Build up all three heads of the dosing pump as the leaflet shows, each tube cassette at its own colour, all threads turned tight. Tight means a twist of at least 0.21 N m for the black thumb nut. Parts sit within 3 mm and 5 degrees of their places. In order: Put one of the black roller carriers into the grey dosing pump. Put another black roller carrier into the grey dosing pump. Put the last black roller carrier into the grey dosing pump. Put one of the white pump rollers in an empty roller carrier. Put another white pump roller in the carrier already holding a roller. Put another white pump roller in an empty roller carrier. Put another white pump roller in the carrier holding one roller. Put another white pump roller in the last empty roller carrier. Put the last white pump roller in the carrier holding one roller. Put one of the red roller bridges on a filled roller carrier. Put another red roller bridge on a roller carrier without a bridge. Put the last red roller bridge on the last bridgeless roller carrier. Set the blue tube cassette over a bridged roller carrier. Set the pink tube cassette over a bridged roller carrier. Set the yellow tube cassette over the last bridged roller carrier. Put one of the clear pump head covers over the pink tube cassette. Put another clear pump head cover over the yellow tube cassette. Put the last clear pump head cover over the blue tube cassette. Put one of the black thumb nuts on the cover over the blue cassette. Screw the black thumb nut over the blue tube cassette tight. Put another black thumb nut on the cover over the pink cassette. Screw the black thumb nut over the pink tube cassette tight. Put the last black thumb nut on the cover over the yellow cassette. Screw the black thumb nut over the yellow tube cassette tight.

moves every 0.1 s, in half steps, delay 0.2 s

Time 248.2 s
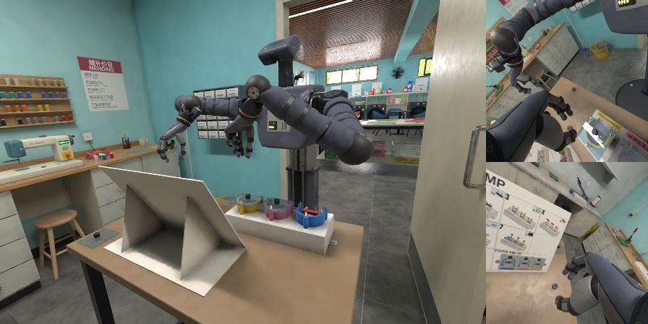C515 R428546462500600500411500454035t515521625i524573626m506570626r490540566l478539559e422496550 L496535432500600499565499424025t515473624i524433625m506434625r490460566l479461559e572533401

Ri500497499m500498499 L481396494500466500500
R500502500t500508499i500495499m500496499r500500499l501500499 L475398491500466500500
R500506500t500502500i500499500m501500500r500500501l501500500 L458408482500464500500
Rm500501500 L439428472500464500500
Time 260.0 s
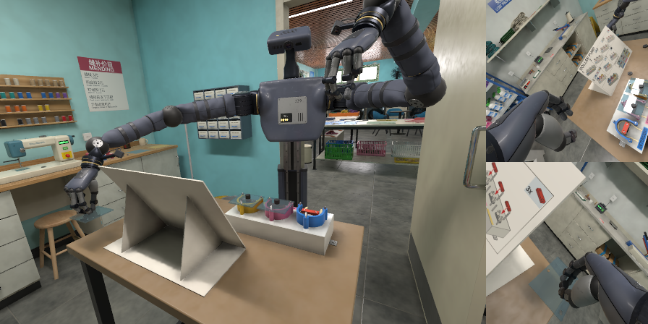C515 R362575423500600499480499402009t515535624i524559625m506559625r490543556l478542550e419506501 L555497383500600500587500549025t515473624i524433625m506434625r490460566l479461559e632499421

R503464501e500464500 L501466502e500466500
R501460502e500460500 L503460501e500460500
R500456500e500458500 L502458499e500458500
R500458500e500458500 L500458500e501458502
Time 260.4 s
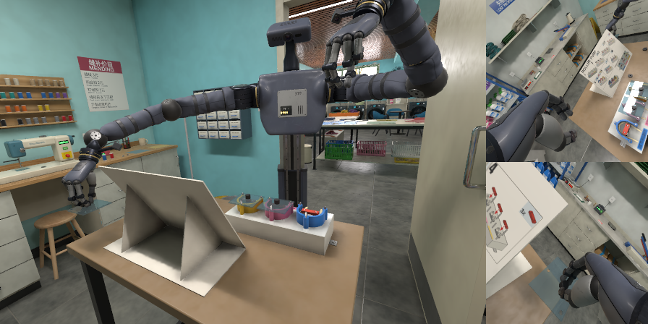C515 R363567423500600499480499402009t515535624i524559625m506559625r490543556l478542550e419498500 L555489383500600500587500549025t515473624i524433625m506434625r490460566l479461559e632491421

R500464500e501464502 L500464500e501464502
R500470500e503470501 L501470502e501472502
R501478502e503472496 L501478502e505474502
L500490500
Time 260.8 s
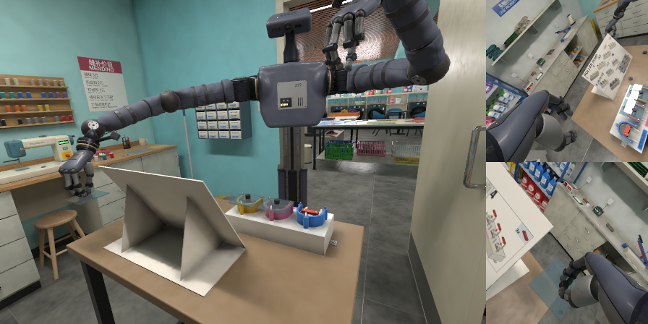C515 R363560423500600499480499402009t515535624i524559625m506559625r490543556l478542550e419490500 L555482383500600500587500549025t515473624i524433625m506434625r490460566l479461559e632483421

hold
hold
hold
hold
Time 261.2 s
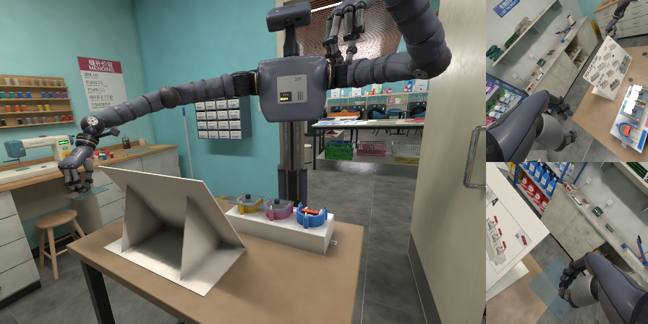C515 R363559423500600500480500402009t515535624i524559625m506559625r490543556l478542550e419488500 L555480383500600500587500549025t515473624i524433625m506434625r490460566l479461559e633481421

R508488519501506502500
R519482540501512502500
R534486566500516500500
R547494582499520498500
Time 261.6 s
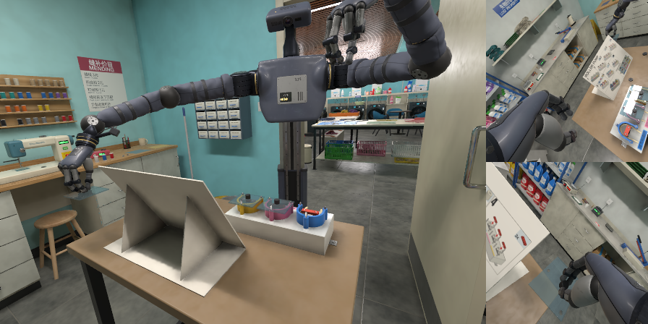C515 R364557427499600500476500403009t515535624i524559625m506559625r490543556l478542550e417485508 L555480383500600500587500549025t515473624i524433625m506434625r490460566l479461559e632481421

R554502591499522498500
R561506592500524500500
R570508587500526500500
R581508577499526498500
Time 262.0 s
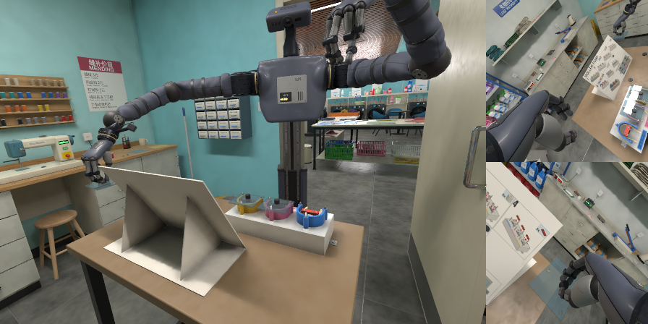C515 R375557446499600500460500408009t515535625i524559625m506559625r490543556l478542550e417480534 L555480383500600500587500549025t515473624i524433625m506434625r490460566l479461559e632481421

R594508556501524497500e522494574 Le498500501
R605508534502524499500e516500550
R610508513500526500500e509506525 Le498500501
R611510499500526500500e502506499
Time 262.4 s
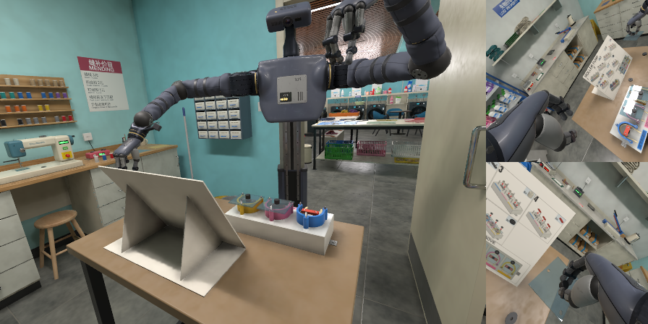C515 R392559458500600500446500416009t515535625i524559625m506559625r490543556l478542550e422479551 L555480383500600500587500549025t515473624i524433625m506434625r490460566l479461559e632481421

R611508483499526498500e491506471
R609508475499526498500e484508445
R608506468500526500500
R606506465500526500500
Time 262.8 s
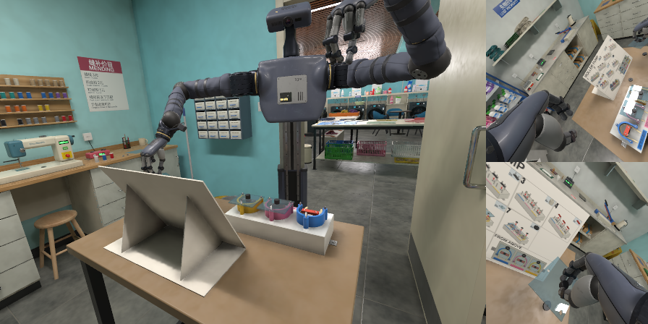C515 R416561457500600499431499428009t515535625i524559625m506559625r490543556l478542550e420480547 L555480383500600500587500549025t515473624i524433625m506434625r490460566l479461559e632481421

R606508460502524499500
R605508459502524499500
R604508457502526499500e505510342
R604508457499526498500e522512340
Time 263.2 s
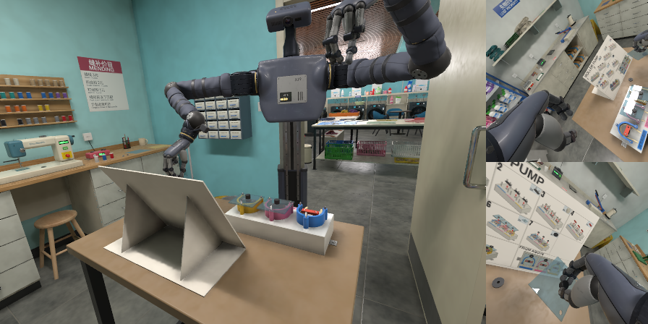C515 R438562449499600500419499441009t515535625i524559625m506559625r490543556l478542550e416482521 L555480383500600500587500549025t515473624i524433625m506434625r490460566l479461559e632481421

R603506455500526500500
R603506455502526499500
R606506456502526499500
R606508456500524500500e576532376
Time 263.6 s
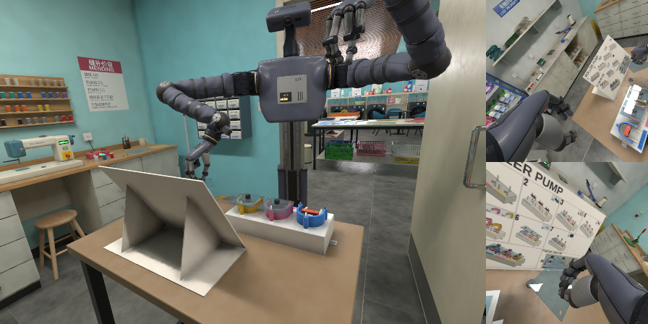C515 R463564439500600500408500460009t515535625i524559625m506559625r490543556l478542550e423486488 L555480383500600500587500549025t515473624i524433625m506434625r490460566l479461559e632481421

R604508457500524500500e584532391
R603506455500524500500e591530403
R603506455499526498500e595532416
R603506455499526498500e598526426
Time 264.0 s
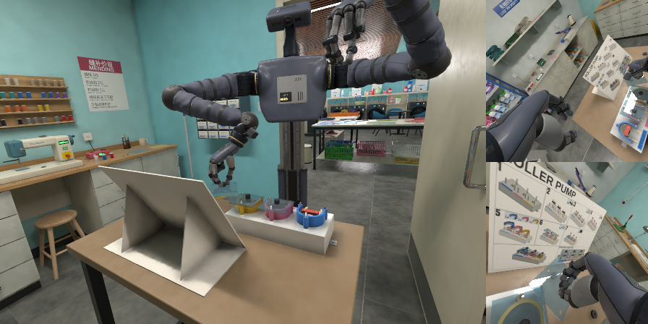C515 R483566430499600500403499476009t515535625i524559625m506559625r490543556l478542550e441493464 L555480383500600500587500549025t515473624i524433625m506434625r490460566l479461559e632481421

R604508457502524499500e605506429
R604506457500524500500e615498435
R603504455497524499500e612506450
R602506458499524498500e612520464
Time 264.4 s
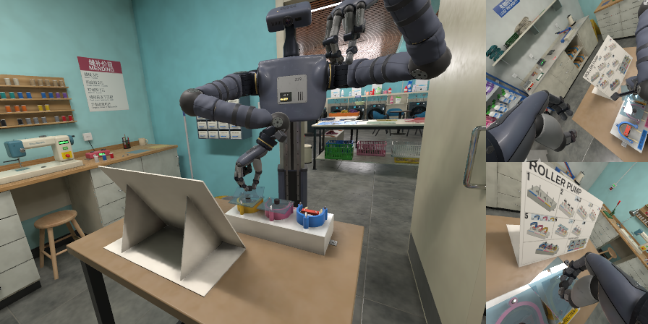C515 R505567421500600501400500495009t515535625i524559625m506559625r490543556l478542550e464496448 L555480383500600500587500549025t515473624i524433625m506434625r490460566l479461559e632481421

R602508458500524500500e615522474
R600506457500524500500e615526485
R590506460499522498500e607530496
R576506468499518498500
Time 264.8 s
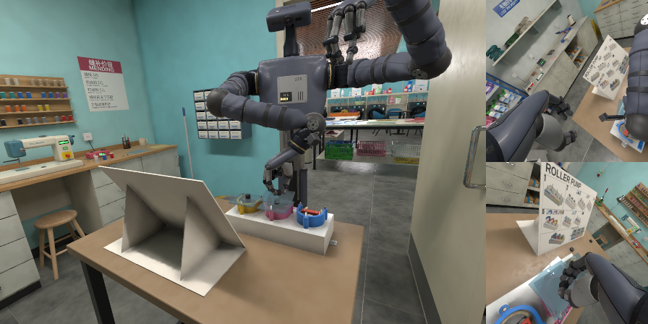C515 R530569410499600501401499516009t515535625i524559625m506559625r490543556l478542550e489501442 L555480383500600500587500549025t515473624i524433625m506434625r490460566l479461559e632481421

R556504477497514499500
R536500483497510499500
R518500490
hold
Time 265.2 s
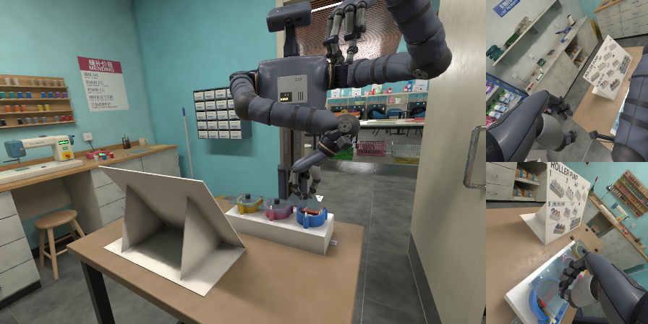C515 R543570405500600500404500526009t515535625i524559625m506559625r490543556l478542550e507504443 L556480383500600500587500549025t515473624i524433625m506434625r490460566l479461559e632481421

hold
hold
hold
hold
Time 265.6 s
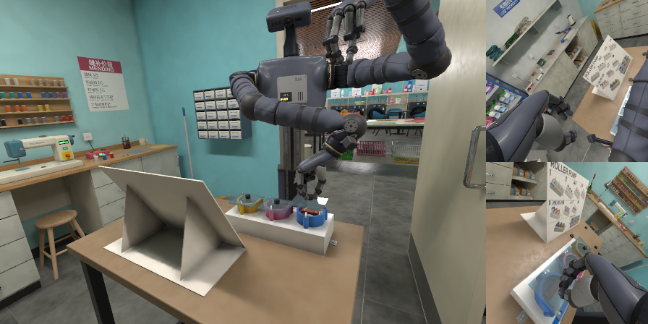C515 R544570404500600500404500527009t515535625i524559625m506559625r490543556l478542550e508504443 L555480383500600500587500549025t515473624i524433625m506434625r490460566l479461559e632481421

R503508501500502500500
R503516501500504500500
R503518501
R500514500
R501512502
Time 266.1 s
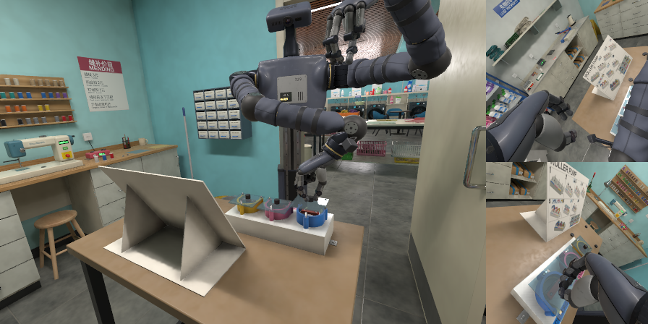C515 R544572404500600500404500529009t515535625i524559625m506559625r490543556l478542550e509505444 L555480383500600500587500549025t515473624i524433625m506434625r490460566l479461559e632481421

R501512502
R500508500
R500504500
hold
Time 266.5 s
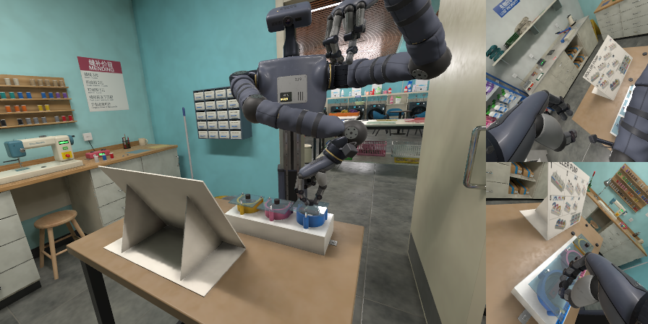C515 R544575404500600500404500529009t515535625i524559625m506559625r490543556l478542550e510506444 L555480383500600500587500549025t515473624i524433625m506434625r490460566l479461559e632481421

hold
R500504500
R500508500
R498508501
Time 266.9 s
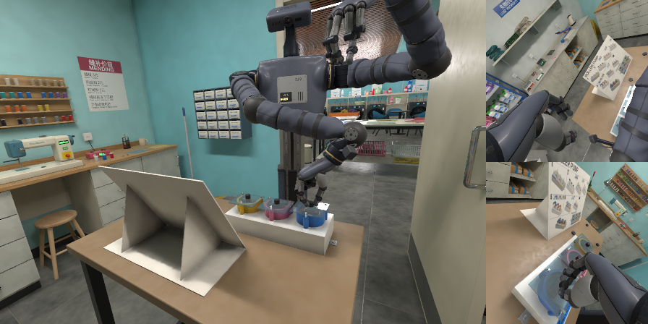C515 R545575404500600500404500529009t515535625i524559625m506559625r490543556l478542550e510506444 L555480383500600500587500549025t515473624i524433625m506434625r490460566l479461559e632481421

R498504501t501514495m500492496
R498504501
R499502498
hold
